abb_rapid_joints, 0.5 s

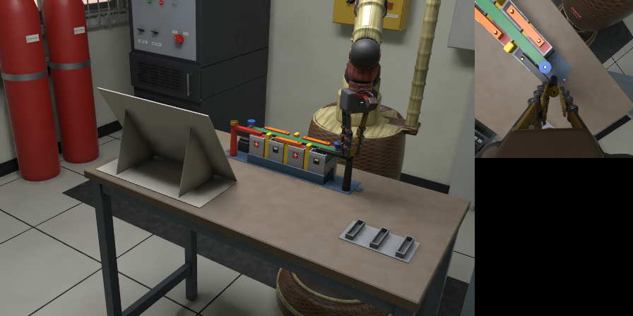R joints -13 -7 31 108 -1 48 151, 475 98 141, 0 -1 -100, -68 73 0, 22. Torso joints 186. Base. Camera 1799 413 713, -80 -42 -42, -47 88 2
MoveAbsJ [-13.3,-7.1,31.0,107.6,-0.9,47.9,151.1], vmax, fine, tool0;
g_MoveTo 22.0;
Set_torso [186.0];
Set_base [0.0,0.0,0.0];

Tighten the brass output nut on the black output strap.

MoveAbsJ [-13.5,-7.3,31.1,107.8,-1.4,47.4,168.7], vmax, fine, tool0;
g_MoveTo 34.2;
Set_base [0.0,0.1,0.0];
